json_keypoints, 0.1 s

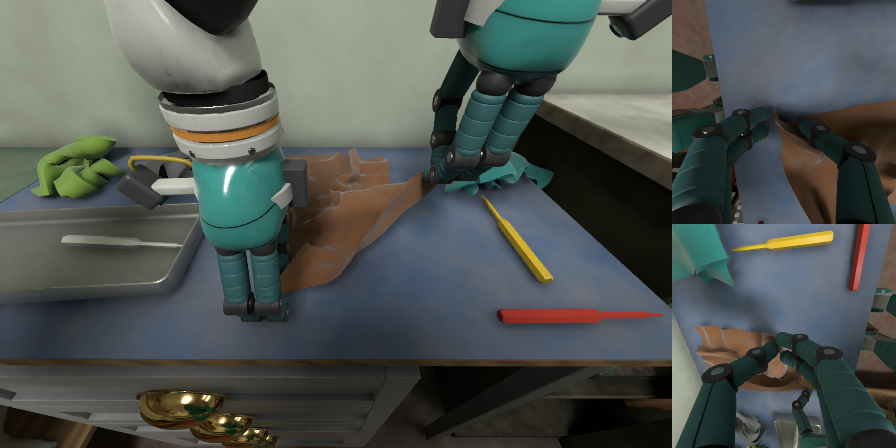R 394 -103 934, 17 0 -99, -99 -1 -17, 0, tips 0 -15 144, 12 -1 146, -12 2 146. L 333 63 839, 0 0 -100, 100 -1 0, 33, tips 0 25 145, 12 -25 147, -12 -25 147. Base. Head 0 43. Camera 191 0 1049, 73 0 -68, 0 -100 0
{"right": {"points": [373.9, -103.4, 1052.7, 404.0, -103.1, 936.1, 384.3, -103.2, 932.7], "thumb": [0.0, -14.5, 143.8], "index": [11.5, -1.0, 146.3], "middle": [-11.5, 2.2, 146.0]}, "left": {"points": [332.7, 62.7, 958.9, 359.4, 62.5, 838.9, 306.2, 62.8, 838.9], "thumb": [0.0, 25.4, 145.4], "index": [11.5, -24.9, 146.7], "middle": [-11.5, -24.7, 146.6]}, "base": [0.0, 0.0, 0.000], "head": [0.003, 0.749]}

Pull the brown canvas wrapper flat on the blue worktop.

{"right": {"points": [374.1, -103.3, 1052.1, 404.1, -102.9, 935.5, 384.4, -103.0, 932.1], "thumb": [0.0, 2.3, 136.2], "index": [11.5, -16.3, 137.7], "middle": [-11.5, -12.7, 138.2]}, "left": {"points": [332.6, 62.8, 956.4, 359.4, 62.6, 836.3, 305.2, 62.9, 836.5], "thumb": [0.0, 26.3, 145.8], "index": [11.5, -25.1, 146.6], "middle": [-11.5, -25.4, 147.1]}, "base": [-0.1, 0.0, 0.000]}
